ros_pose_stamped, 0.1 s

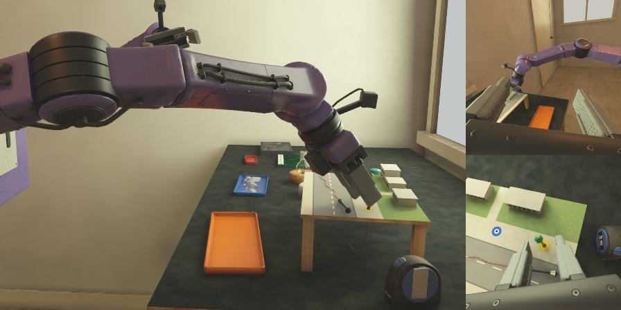R 760 -77 130, 59 14 -80, 23 -97 0, 36. L 427 262 381, 26 -96 -7, -93 -23 -29, 94. Camera 503 -851 340, 5 98 -19, 100 -5 1
right_pose: {position: {x: 0.7600, y: -0.0768, z: 0.1298}, orientation: {x: -0.941, y: -0.112, z: -0.317, w: 0.038}}
right_gripper: {position: 0.0361}
left_pose: {position: {x: 0.4265, y: 0.2623, z: 0.3807}, orientation: {x: 0.510, y: -0.524, z: 0.596, w: 0.331}}
left_gripper: {position: 0.0940}

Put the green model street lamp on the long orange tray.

right_pose: {position: {x: 0.7598, y: -0.0770, z: 0.1302}, orientation: {x: -0.941, y: -0.112, z: -0.317, w: 0.038}}
left_pose: {position: {x: 0.4262, y: 0.2620, z: 0.3809}, orientation: {x: 0.510, y: -0.524, z: 0.596, w: 0.331}}
